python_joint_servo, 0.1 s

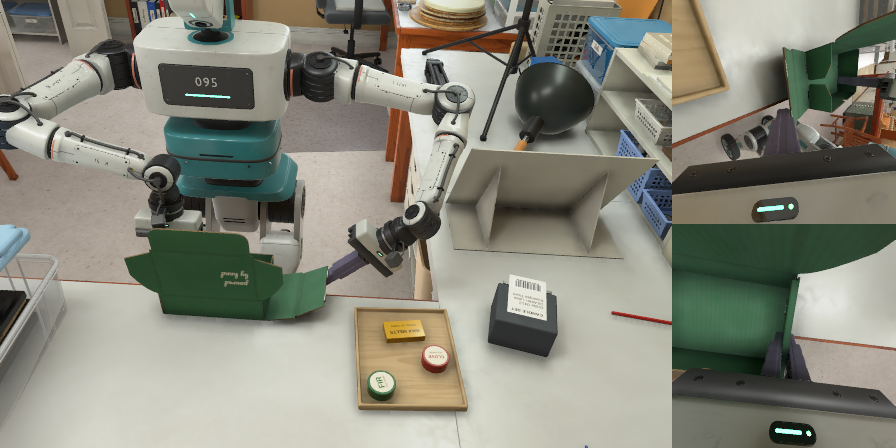R joints 91 21 -108 112 76 -74 94, 394 -47 20, 14 0 -99, -1 -100 0, 9. L joints 70 81 -96 99 136 -59 -6, 378 284 34, 1 -73 -68, 1 -68 73, 0. Torso joints 322. Base. Camera 1235 323 871, -78 -2 -62, -5 100 4
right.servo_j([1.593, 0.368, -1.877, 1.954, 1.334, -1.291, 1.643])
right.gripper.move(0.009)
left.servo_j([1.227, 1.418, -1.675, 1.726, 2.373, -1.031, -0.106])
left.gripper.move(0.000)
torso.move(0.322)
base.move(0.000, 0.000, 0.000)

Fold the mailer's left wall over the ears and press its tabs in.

right.servo_j([1.594, 0.367, -1.878, 1.957, 1.333, -1.291, 1.635])
right.gripper.move(0.000)
left.servo_j([1.296, 1.416, -1.643, 1.798, 2.261, -1.050, 0.067])
left.gripper.move(0.032)
